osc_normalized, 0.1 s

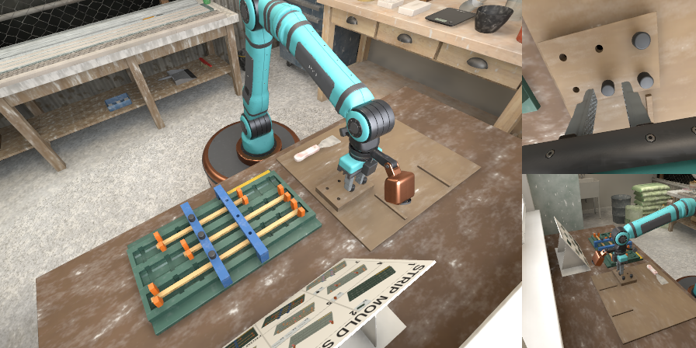R 692 -311 67, 0 0 -100, 36 93 0, 34. Base. Camera 822 -851 695, -45 50 -74, 80 59 -9

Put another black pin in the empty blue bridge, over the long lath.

[-0.001, -0.001, -0.006, 0.000, 0.000, 0.000, 0.38, 0.000, 0.000, 0.000]
